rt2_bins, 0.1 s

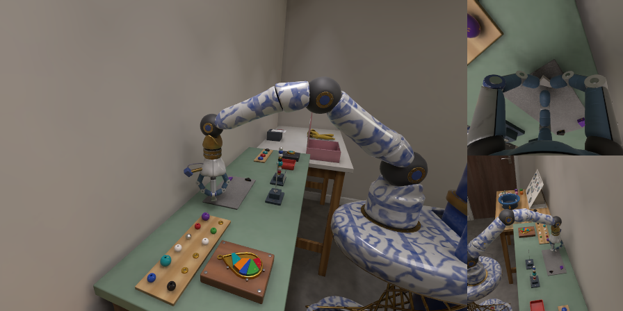R 633 71 20, 0 -1 -100, 35 -94 1, 19, tips 0 -18 132, 15 9 132, -15 9 132. Base. Camera 397 710 405, 24 -92 -32, -97 -25 1

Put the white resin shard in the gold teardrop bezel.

0 128 128 126 128 128 128 218 128 128 129 129 128 128 127 128 128 128 128 128
